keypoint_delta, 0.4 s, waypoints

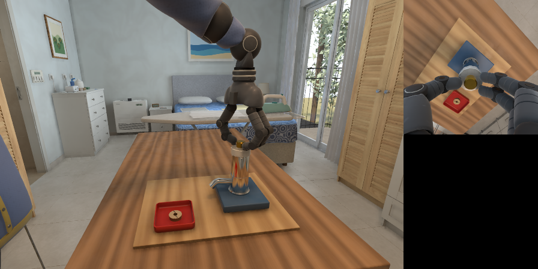R 109 200 563, 0 100 0, 70 0 -71, 32, tips 0 -28 159, 15 26 160, -15 26 160. Base. Camera 1197, 0 28 96, 100 1 0

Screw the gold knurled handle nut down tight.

R500500500505501495495501505t500502500i500497500m500496500 B500500500
